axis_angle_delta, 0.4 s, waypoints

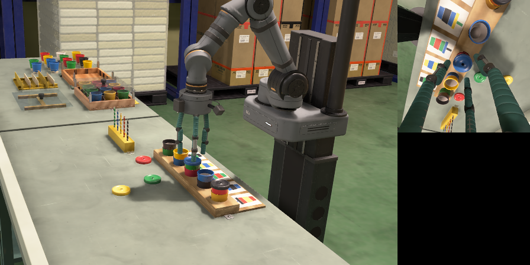R 440 110 104, 1 1 -100, 34 94 1, 69. Base. Camera 1111 1427 706, -44 -83 -34, -89 44 6

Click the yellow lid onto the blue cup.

position: 6.7 -0.3 0.4; rotation: -0.60 0.76 0.23 0.1
base: 0.0 0.0 0.0
